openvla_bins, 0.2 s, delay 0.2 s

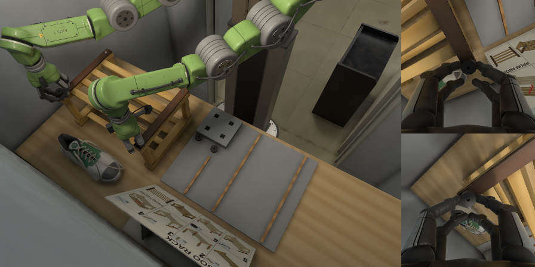R -508 -139 1033, 5 49 87, 93 -35 14, 23, tips 18 -19 146, 18 20 146, -18 7 142, -18 -7 142. L -215 26 925, 5 50 87, 48 75 -46, 24, tips 19 20 147, 18 -20 147, -18 -15 145, -18 16 145. Base. Camera 1024, -4 -49 -87

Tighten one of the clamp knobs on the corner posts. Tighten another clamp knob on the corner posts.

122 126 130 133 170 204 17 128 125 129 128 133 129 128 132 130 128 124 130 130 123 131 132 171 204 17 127 129 128 128 127 128 128 128 128 128 129 129 128 128 128
